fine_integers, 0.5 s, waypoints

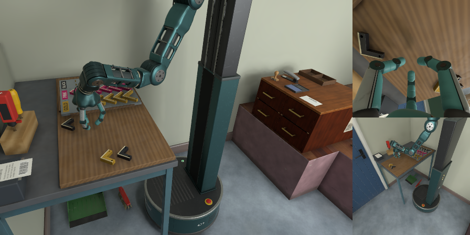R 529 111 930, 0 0 -100, -51 86 0, 32, tips 0 -24 152, 21 12 152, -21 12 152. Base. Camera 559 945 1487, -37 -75 -55, -91 40 6
52936,11080,93021,-8242,30299,-33,3190,0,-2416,15196,2092,1208,15217,-2115,1221,15206,0,0,0

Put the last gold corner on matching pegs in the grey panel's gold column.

50624,28213,92718,-8149,30338,17,3319,0,-2351,15192,2165,1208,15227,-2132,1215,15201,2,0,-1
